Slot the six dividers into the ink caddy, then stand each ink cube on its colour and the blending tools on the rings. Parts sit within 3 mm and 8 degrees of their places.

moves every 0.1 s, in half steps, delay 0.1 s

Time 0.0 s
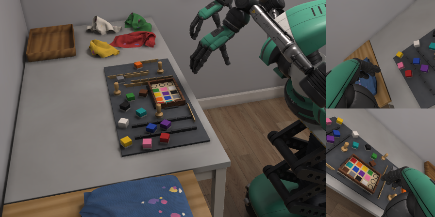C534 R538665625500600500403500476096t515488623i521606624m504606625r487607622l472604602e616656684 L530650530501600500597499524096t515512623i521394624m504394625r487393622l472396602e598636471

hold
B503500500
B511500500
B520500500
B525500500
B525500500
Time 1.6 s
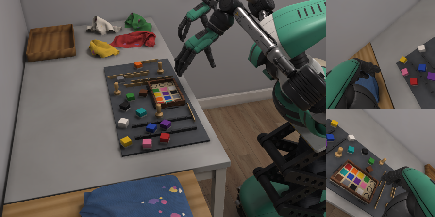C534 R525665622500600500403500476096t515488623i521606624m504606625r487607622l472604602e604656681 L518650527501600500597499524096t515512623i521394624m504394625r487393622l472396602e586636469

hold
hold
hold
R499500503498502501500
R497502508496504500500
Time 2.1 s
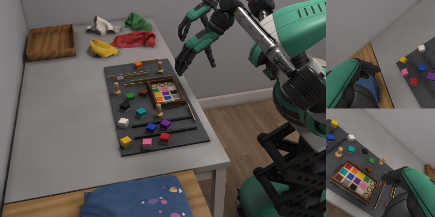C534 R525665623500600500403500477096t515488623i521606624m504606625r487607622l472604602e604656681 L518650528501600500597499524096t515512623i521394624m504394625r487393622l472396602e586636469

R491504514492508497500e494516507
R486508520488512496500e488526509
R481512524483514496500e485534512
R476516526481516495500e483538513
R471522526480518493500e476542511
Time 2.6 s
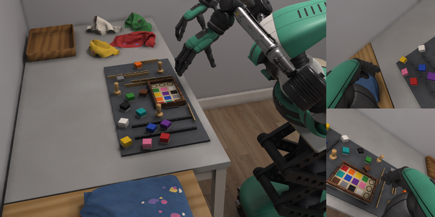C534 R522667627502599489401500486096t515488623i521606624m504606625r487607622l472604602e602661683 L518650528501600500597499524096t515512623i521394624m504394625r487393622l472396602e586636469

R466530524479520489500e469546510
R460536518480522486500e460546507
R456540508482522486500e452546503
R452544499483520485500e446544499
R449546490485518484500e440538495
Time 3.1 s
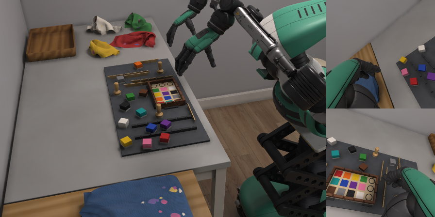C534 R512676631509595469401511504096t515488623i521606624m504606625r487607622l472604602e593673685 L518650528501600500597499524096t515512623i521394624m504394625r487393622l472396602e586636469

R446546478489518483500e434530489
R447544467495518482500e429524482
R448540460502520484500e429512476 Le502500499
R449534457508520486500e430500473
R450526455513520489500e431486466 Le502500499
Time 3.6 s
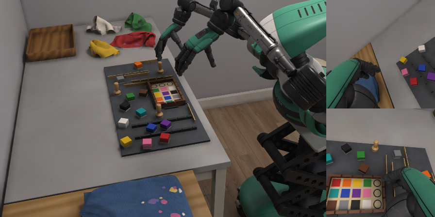C534 R498687624517590461405526519096t515488623i521606624m504606625r487607622l472604602e575680681 L518650528501600500597499524096t515512623i521394624m504394625r487393622l472396602e586636468

R454524458516520492500e435474465
R457516467520522497500e447468467
R460508475524522501500e455462466
R465500481527522504500e462456463 Le503496501
R468492489526522507500e472452466
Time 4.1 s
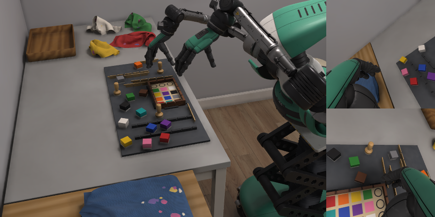C534 R486692615515595473413526542096t515488623i521606624m504606625r487607622l472604602e560673672 L518650528501600500597499524096t515512623i521394624m504394625r487393622l472396602e586636469

R471488498525524510500e477456468
R474480504523522510500e485458472 Le496504500
R478478509521520511500e491460476
R483478511520516512500e494466479
R487480511517514511500e498470484
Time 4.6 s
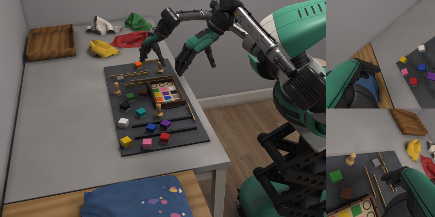C534 R479688616504600492422508562096t515488623i521606624m504606625r487607622l472604602e554662664 L518650528501600500597499524096t515512623i521394624m504394625r487393622l472396602e586636469

R491486510511510506500e498480488
R494488507506506504500e499486492
R499496503503504503500
R500498500
hold
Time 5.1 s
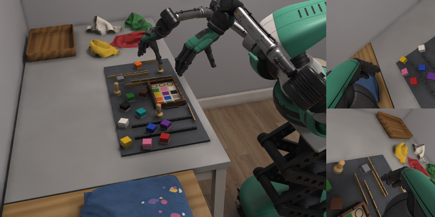C534 R476685618499600500426499568096t515488623i521606624m504606625r487607622l472604602e554657661 L518650528501600500597499524096t515512623i521394624m504394625r487393622l472396602e586636469

hold
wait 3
Rr500498500
Ri501500500m501500500r500475500l501490505
Ri502500500m502500500r501445484l504460505
Ri502500500r502442458l507438483
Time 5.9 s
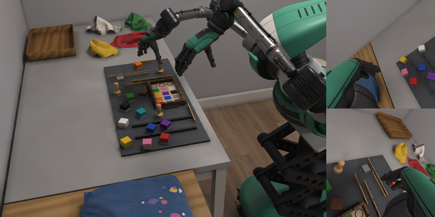C534 R476685618498600500426499567096t515488623i522605624m505606625r487590622l472598606e554657661 L518650528501600500597499524096t515512623i521394624m504394625r487393622l472396602e586636469

Rr502463446l506449456
Rr501488463l503477457
Rl500498475
Rr500501497l500500494
R501502502500502500500t500503501i500494501m500497500r501500499l500501496
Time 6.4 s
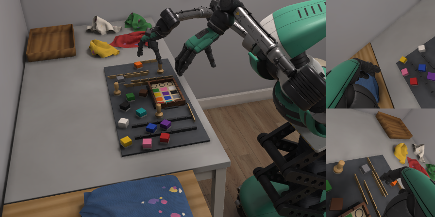C534 R476685618498600500426499568096t515488623i523606624m506606625r490540567l479538564e554657661 L518650528501600500597499524096t515512623i521394624m504394625r487393622l472396602e586636469

R500510511500508500500t500509501i500488501m500491500
R499518520500514500500t500512501i501486501m500488500
R500520522500516500500t500511500i501488500m500488500
R500518517500516500500t500511500i500489500m500488500
R499516515500514500500t500513500i500489500m500488500
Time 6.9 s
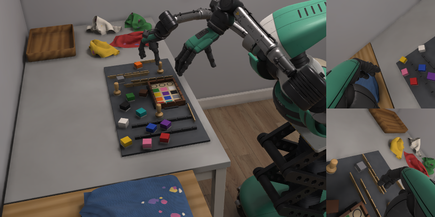C534 R476689622499600500433499574074t515501624i524588626m506592625r490540566l478539560e554658662 L518650528501600500597499524096t515512623i521394624m504394625r487393622l472396602e586636469

R499516515500512500500t500514500i500489500m501488500
R500516517500514500500t500512500i500488500m501488500
R500516517500514500500t500510500i500488500m500488500
R499516515501514502500t500509500i500487500m500488500
R499516515501514502500t500509500i500494500m500488500
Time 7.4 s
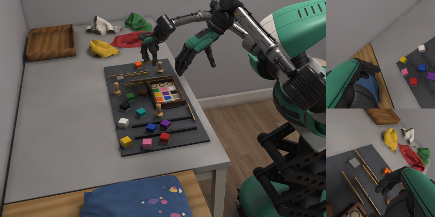C534 R476693626499600500443499582037t515519624i524570626m506573625r490540566l478539560e553660662 L518650528501600500597499524096t515512623i521394624m504394625r487393622l472396602e586636469

R500516517500514500500t500510500i500494500m500495500
R500518517500514500500t500506500m500495500
R500518517500514500500t500504500m500497500
R500516517500514500500t500503499i500497499m500497499
R500516517500514500500t501510497i499495498m500495498r500501498l501500498
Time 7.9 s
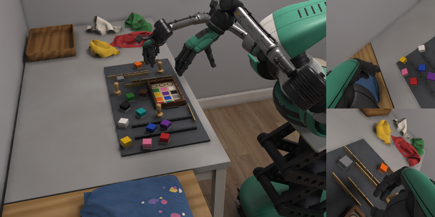C534 R476698630498600500454499589017t515530625i524562626m506563625r490540566l478539560e553661662 L518650528501600500597499524096t515512623i521394624m504394625r487393622l472396602e586636469

R500516517500514500500t500502500i500499500m500499500r499500500l501500500
R500518517500514500500i500502501m500501501
R499518515500514500500r500500501l500500501e499498498
R499518515501512502500
R501516515501512502500t500499500
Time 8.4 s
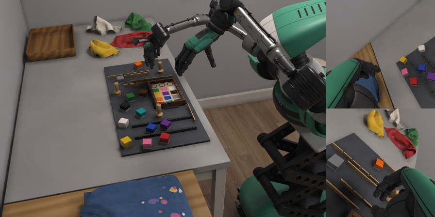C534 R475703635498600500466499594014t515532624i524561626m506562625r490540566l479539560e552663662 L518650528501600500597499524096t515512623i521394624m504394625r487393622l472396602e586636469

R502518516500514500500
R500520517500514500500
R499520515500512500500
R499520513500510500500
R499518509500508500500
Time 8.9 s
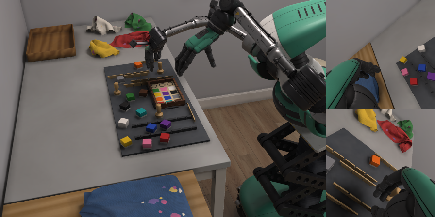C534 R475708639498600501477499597015t515532624i524561626m506562625r490540566l479539560e552664663 L518650528501600500597499524096t515512623i521394624m504394625r487393622l472396602e586636469

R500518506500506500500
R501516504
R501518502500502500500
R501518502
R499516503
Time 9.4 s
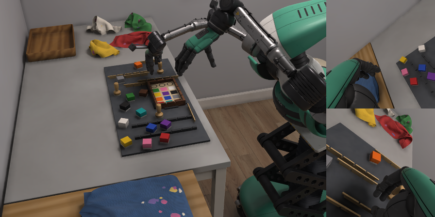C534 R475713640498600501481499598015t515532624i524561626m506562625r490540566l479539560e551666663 L518650528501600500597499524096t515512623i521394624m504394625r487393622l472396602e586636469

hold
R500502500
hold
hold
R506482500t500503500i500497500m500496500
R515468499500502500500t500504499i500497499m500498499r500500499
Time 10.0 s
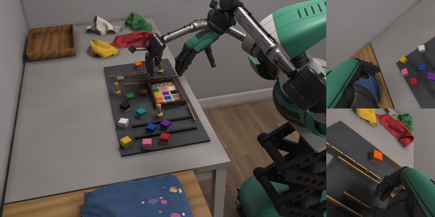C534 R475715640498600501481499598015t515532624i524561626m506562625r490540566l479539560e551667663 L518650528501600500597499524096t515512623i521394624m504394625r487393622l472396602e586636469

R533478498499502498500t501513496i499492497m499493497r500500497l500500498
R549502498t500501500i500498500m500499500r499500500l500499500e524502523
R539524500499500498500t501506498i499496499m500496499r500500499l500500499
R517530500t501512496i499494498m500494498r500500497l501500498
R504524500t500497501i500501500m500501500r500500501l500500501
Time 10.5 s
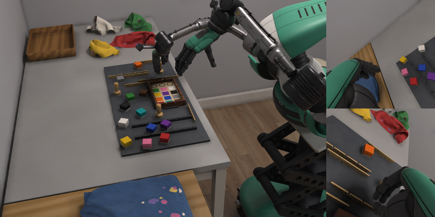C534 R484714640499600500482500598000t516540622i523555624m506556624r490540565l479539559e555667667 L518650528501600500597499524096t515512623i521394624m504394625r487393622l472396602e586636469

R502508499499500498500t499492503i501505502m500504502
Rt499492503r500500502l500500502
Rr500500501
hold
hold
R500510500
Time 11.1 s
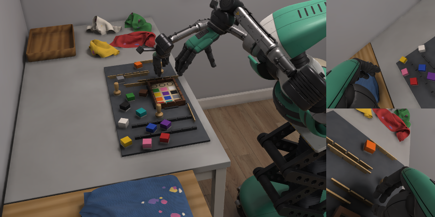C534 R484716640500600500482500598008t515535624i524558626m506558625r490540566l479539560e555668667 L518650528501600500597499524096t515512623i521394624m504394625r487393622l472396602e586636469

R501518502
R501524502
R501524502
R500518500
R500512500
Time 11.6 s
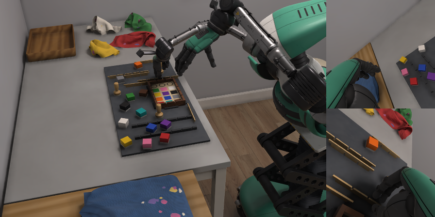C534 R484721640500600500482500598008t515535624i524558626m506558625r490540566l479539560e555669668 L518650528501600500597499524096t515512623i521394624m504394625r487393622l472396602e586636469

hold
hold
Rt500504500i500496500m500497500
Rt500506500i500494500m500495500
Ri500494500m500495500
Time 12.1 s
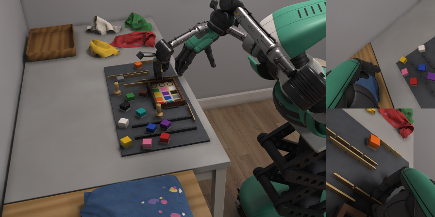C534 R484722640500600500482500598006t515536625i524558626m506558625r490540566l479539560e555670668 L518650528501600500597499524096t515512623i521394624m504394625r487393622l472396602e586636469

Rt500505500i500495500m500495500
Rt501507497i499496498m500497498r500500499l500500499
Rt502515494i498493496m499495496r500500497l501500497
Rt503521490i497490495m499492494
Rt503520492r500500497l501501497
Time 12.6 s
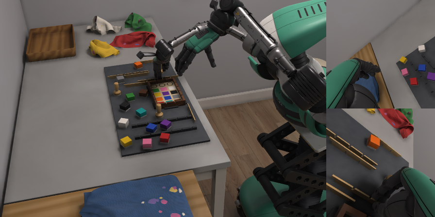C534 R484722640500600500482500598000t515540624i524553626m506554625r490540565l479539559e555670668 L518650528501600500597499524096t515512623i521394624m504394625r487393622l472396602e586636469

Rm500491496r500500497l501500497
Rr500500497l500500498
Rr500500497l500500498
R502496499
R502476499r500501497l500501498
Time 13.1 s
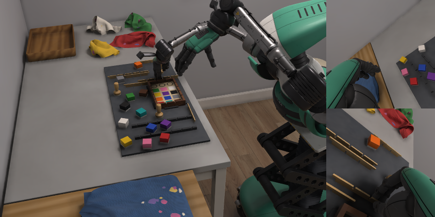C534 R484722640500600500482500598000t515541624i524553626m507554625r490540560l479539555e555670668 L518650528501600500597499524096t515512623i521394624m504394625r487393622l472396602e586636469

R501456497500496500500
R502450489500486500500
R503458480500474500500r500501499l500501498
R503474475501466502500e511492506
R503490473501462502500e514494509
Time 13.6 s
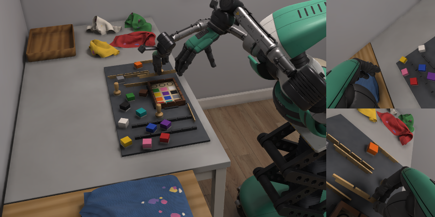C534 R484713638500600500472500596000t515541624i524553626m507554625r490541557l478541552e556668668 L518650528501600500597499524096t515512623i521394624m504394625r487393622l472396602e586636469

R504500473500462500500r499501499l500501500
R504502473500462500500
R502498471501462502500
R502498471501460502500
R504500473501462502500
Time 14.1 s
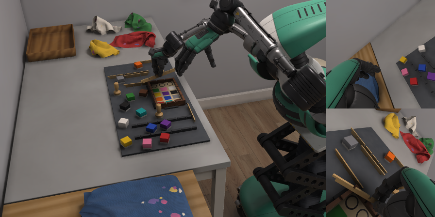C534 R485712630498600500441499581000t515541624i524553626m507554625r490542556l478542551e560669671 L518650528501600500597499524096t515512623i521394624m504394625r487393622l472396602e586636469

R504500473498462501500
R504500473498462501500
R504500473500462500500
R504500471501462502500
R502500471501460502500
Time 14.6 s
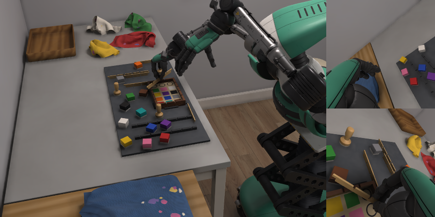C534 R486712623497600500417498555000t515541624i524553626m507554625r490542556l478542551e564671674 L518650528501600500597499524096t515512623i521394624m504394625r487393622l472396602e586636469

R503500473500462500500
R504500473500462500500
R504500473499462503500
R504500473499462503500e516502507
R504498473500462500500
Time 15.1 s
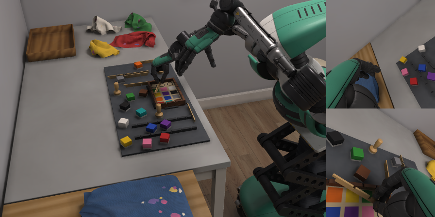C534 R486712616496600499403496523000t515541624i524553626m507554625r490542556l478542551e566674677 L518650528501600500597499524096t515512623i521394624m504394625r487393622l472396602e586636469

R503498473500462500500
R503502475500462500500m498490495r500501499
R503502475501466502500
R504506481499474503500
R502512489498484501500
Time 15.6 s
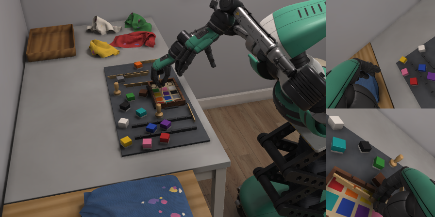C534 R487712609495600499401495489000t515541624i524553626m506554625r490543556l478542551e568675678 L518650528501600500597499524096t515512623i521394624m504394625r487393622l472396602e586636468

R500510496500492500500
hold
hold
hold
R503498501499498503500
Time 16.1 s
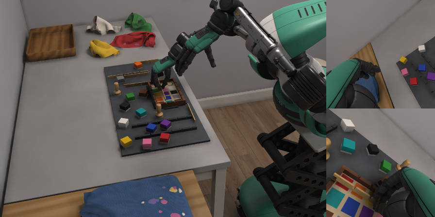C534 R487714607495600498402494481000t515541624i524553626m505554625r490543556l478542551e569675678 L518650528501600500597499524096t515512623i521394624m504394625r487393622l472396602e586636469

R501498502500496506500
R501504502504498505500
R501512502505498502500
R500514500504500500500
R500512500
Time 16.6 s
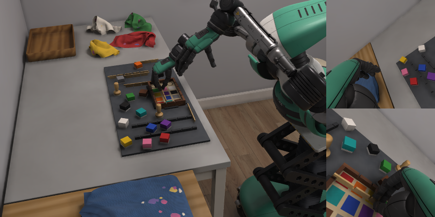C534 R487716608492600500403492479000t515541624i524553626m505554625r490543556l478542551e569676678 L518650528501600500597499524096t515512623i521394624m504394625r487393622l472396602e586636469

R500508500
R500506500
R501504497
hold
R501502497
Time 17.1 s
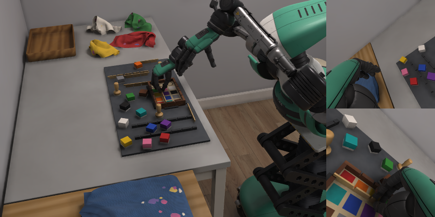C534 R487718607492600501402492479000t515541624i524553625m505554625r490543556l478542551e569676678 L518650528501600500597499524096t515512623i521394624m504394625r487393622l472396602e586636469

R500504500498500501500
R500506500
R501506502496500500500
R501506502
R501506502
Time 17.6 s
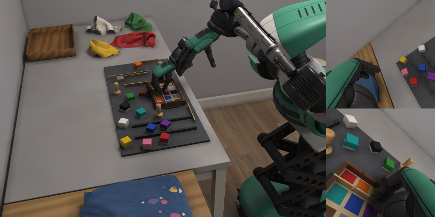C534 R487719607492600499402492479000t515541624i524553625m505554625r490543556l478542551e569677678 L518650528501600500597499524096t515512623i521394624m504394625r487393622l472396602e586636469

Rt502518492m500491495
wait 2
R500498500t501509497i499495498m500496498
Rt500500501i500501500m499500500
Rt500499500m500501500
Rt500499500i500502500m500502500
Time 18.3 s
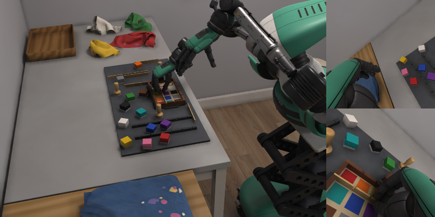C534 R487720607492600498402492480000t514539624i524554626m505554625r490543556l478542551e570677679 L518650528501600500597499524096t515512623i521394624m504394625r487393622l472396602e586636468

Rt500499499i500502500m500502500
Rt500498500i500503500m500503500
Rt500498500i500502500m500501500
Ri500502500r500500501l500500501
R501496502t501499500m501500500r500498504l501498503
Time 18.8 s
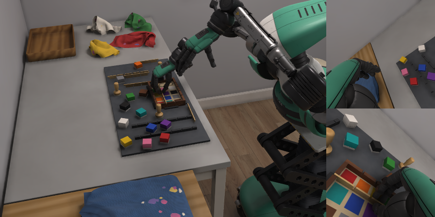C534 R487720607492600498402492480006t514537624i524557626m505557625r490543556l478542551e570677679 L518650528501600500597499524096t515512623i521394624m504394625r487393622l472396602e586636469

R501478502m501501500r500499503l501497504
R500458506500504500500t501497500i500502500m501503500r500498506l500499504
R496458519499516498500t500492500i500508500m500508500l500500503
R491470533499528498500t500490500i500510500m500510500r500500504l500500503
R489486543497536499500r500500502
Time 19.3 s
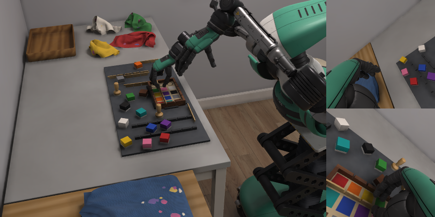C534 R487713610492600499401492487016t515531624i524563626m506563625r490540563l478540556e570676679 L518650528501600500597499524096t515512623i521394624m504394625r487393622l472396602e586636469

R489496545499538498500r500500502
R489500545499538498500r500500502l501500501
R489498545499538498500l501500501
R489498545499538498500r500500501
R489500545499538498500l500499501e496490495
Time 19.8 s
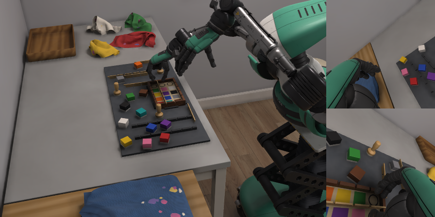C534 R484712622494600499403494522028t515526624i524569626m506568625r490540566l479540559e570676679 L518650528501600500597499524096t515512623i521394624m504394625r487393622l472396602e586636469

R489500545499538498500
R489498545500538500500
R489502545501538497500
R489500545499538498500
R489498545499538498500
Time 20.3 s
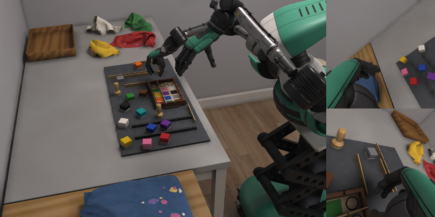C534 R481712633496600500414496551028t515526624i524569626m506568625r490540566l478539560e568675677 L518650528501600500597499524096t515512623i521394624m504394625r487393622l472396602e586636468

R489498545500538500500
R489500545500538500500
R489500545499538498500e485486489 Le501500502
R489500545499538498500e484484487
R489498545501538497500
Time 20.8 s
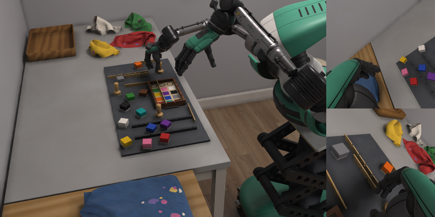C534 R478712645497600500437499577028t515526624i524569626m506568625r490540566l478539560e565673675 L518650528501600500597499524096t515512623i521394624m504394625r487393622l472396602e586636468

R489498545499538498500
R489498545500538500500
R491500542500536500500
R491502538499532498500
R494516528499524498500
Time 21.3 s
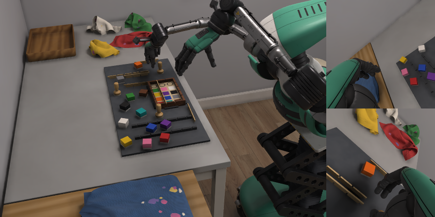C534 R475712658499600499470500595028t515526624i524569626m506568625r490540566l478539560e560670672 L518650528501600500597499524096t515512623i521394624m504394625r487393622l472396602e586636469

R496526517502514499500
R498520507
hold
hold
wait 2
R503512501
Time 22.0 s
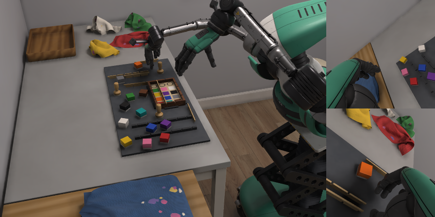C534 R474716661500600500478500598028t515526624i524569626m506568625r490540566l478539560e558671670 L518650528501600500597499524096t515512623i521394624m504394625r487393622l472396602e586636469

R503524503
R501528502
R496522500
R490512497e491494493
R485502495e487492490
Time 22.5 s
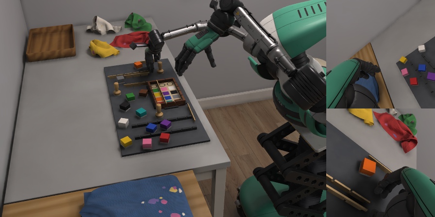C534 R474721661500600500478500598028t515526624i524569626m506568625r490540566l478539560e558672671 L518650528501600500597499524096t515512623i521394624m504394625r487393622l472396602e586636469

R481498495e482492486
R476500494e480494482
R472498494e479492480
R474498493e479492478
R474498495
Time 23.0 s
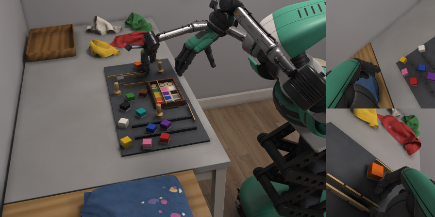C534 R468722660500600500478500598028t515526624i524569626m506568625r490540566l478539560e554670666 L518650528501600500597499524096t515512623i521394624m504394625r487393622l472396602e586636469

R477496496
R488496496
R500494500
hold
hold
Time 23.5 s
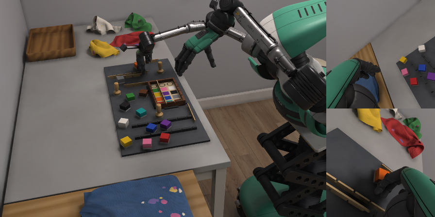C534 R464721659500600500478500598028t515526624i524569626m506568625r490540566l478539560e550669663 L518650528501600500597499524096t515512623i521394624m504394625r487393622l472396602e586636469

hold
hold
R502486499t500505500i500494500m500495500
R501474497
R503474492500502500500i500494500m500495500
R506480489500504500500i500498500m500499500
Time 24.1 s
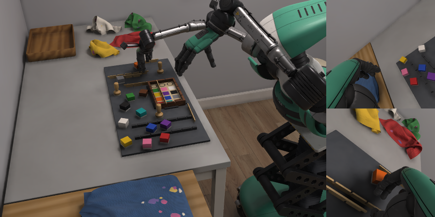C534 R464719659500600500478500598020t515529624i524564626m506565625r490540566l478539560e551669663 L518650528501600500597499524096t515512623i521394624m504394625r487393622l472396602e586636469

R505490492t501507498i499496499m500497499r500500499l501501499
R503496497t500500499i500499500m500499500r500500501l501500500
Rt500506499i500496499m500497499r500500499l500500499
Rt499498501i500501500m500500501r500500501l500500501
R503502501t500501500i500499500m500499500r500500499l500501500
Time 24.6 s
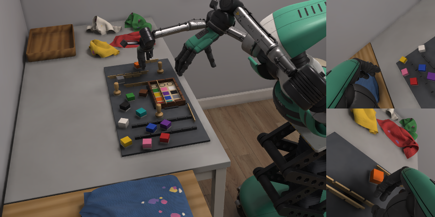C534 R465716657500600500480500598012t515533623i524560625m506561625r490540566l479539559e550668663 L518650528501600500597499524096t515512623i521394624m504394625r487393622l472396602e586636469

R504512500t500497501i500503501m500501501r500500501l500500501
R504524499499502498500i500502500
R502528499
R497524499
R490514497
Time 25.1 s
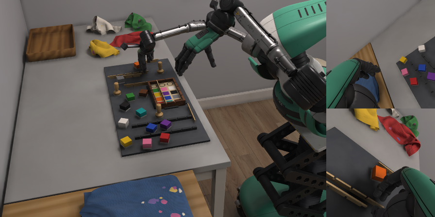C534 R466720657501600499481501598015t515532624i523562625m506562625r490540567l478539560e550669663 L518650528501600500597499524096t515512623i521394624m504394625r487393622l472396602e586636469

R485504495
R479500495
R474498495
R472498494
R471498492e483492472
